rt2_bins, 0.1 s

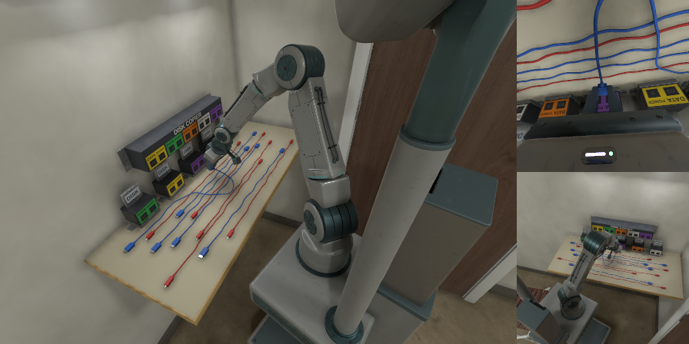R 602 -44 66, 49 6 -87, -13 99 -1, 16. Base. Camera -93 442 676, 52 -58 -62, -77 -64 -4

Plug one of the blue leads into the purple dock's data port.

0 136 132 125 127 128 135 255 128 128 128
